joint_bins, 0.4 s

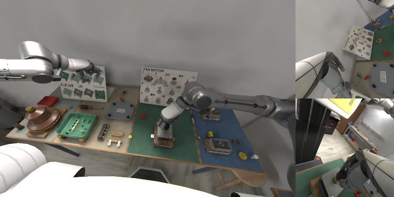R joints 59 55 -66 136 97 -59 -36, 390 -60 178, -2 3 -100, -51 86 4, 25, tips 15 31 134, 26 74 135, 7 71 135, -11 46 60. L joints 120 106 -134 134 69 -23 13, 547 383 329, 27 8 -96, -71 69 -14, 21, tips 16 -25 122, 17 -77 124, 7 -47 80, -11 -44 71. Torso joints 786. Base. Head 7 49. Camera 132 11 682, 65 8 -75, 13 -99 0

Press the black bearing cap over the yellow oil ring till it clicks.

126 127 126 126 125 129 127 24 128 128 128 128 128 128 128 128 128 128 128 128 128 128 128 128 128 128 128 51 128 128 128 128 128 128 128 128 128 128 128 128 128 128 128 128 128 128
